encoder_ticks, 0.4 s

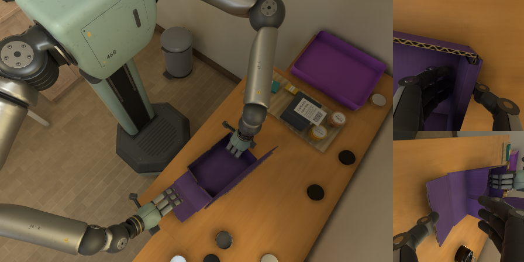R joints 72 69 -104 95 -28 32 42, 505 -249 70, 14 77 -62, 10 61 78, 63, tips 0 -41 145, 23 39 146, 0 39 146, -23 40 146. L joints 89 17 -117 80 -61 3 62, 563 98 20, 2 -1 -100, 5 100 -1, 29, tips 0 24 145, 23 -21 146, 0 -22 147, -23 -22 147. Torso joints 785. Base. Camera 618 -241 957, -24 28 -93, 75 66 0
2863,2829,870,3133,1733,2411,2522,63,0,-41,145,23,39,146,0,39,146,-23,40,146,3059,2241,712,2962,1352,2077,2750,29,0,24,145,23,-21,146,0,-22,147,-23,-22,147,785,0,0,2048

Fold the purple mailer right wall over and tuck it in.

2864,2824,878,3139,1737,2415,2533,47,0,-32,144,23,39,146,0,40,146,-23,40,146,3046,2233,702,2956,1362,2057,2754,34,0,24,145,23,-40,151,0,-28,149,-23,-22,147,784,0,0,2048
